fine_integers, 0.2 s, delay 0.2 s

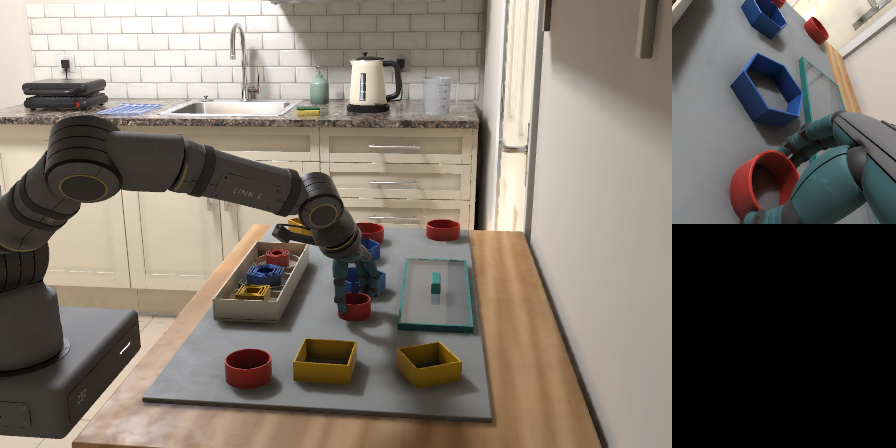R 550 153 34, 0 0 -100, 48 88 0, 49, tips 13 8 105, 18 70 105, 4 70 105. Base. Camera 668 -943 487, -13 95 -28, 99 13 -1
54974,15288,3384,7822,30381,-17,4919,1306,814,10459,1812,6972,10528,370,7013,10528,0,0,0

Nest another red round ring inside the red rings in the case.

54876,15427,5849,7821,30379,-17,3270,1290,1686,10369,1712,6372,10528,370,6713,10528,-2,1,0
